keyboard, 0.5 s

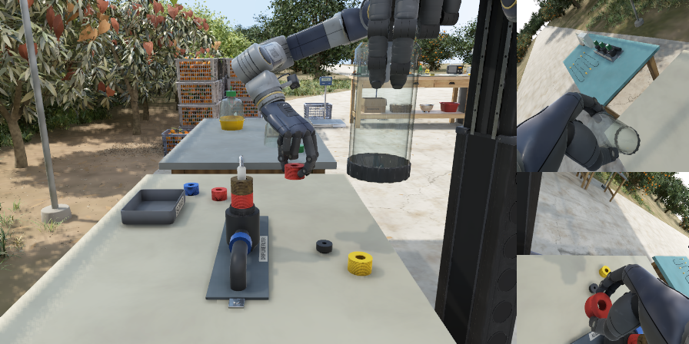R 76 223 813, 0 100 0, 69 0 -72, 34, tips 15 18 124, 24 67 125, 6 68 125, -10 41 57, -21 41 52. L 119 12 386, 0 100 0, 25 0 97, 50, tips 16 -14 124, 24 -78 125, 7 -78 125, -10 -43 56, -22 -41 51. Base. Camera 369, 0 27 96, 100 1 0

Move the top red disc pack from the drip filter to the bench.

R> d12 f73 w10 x15 ring 0 1 -1 L> x15
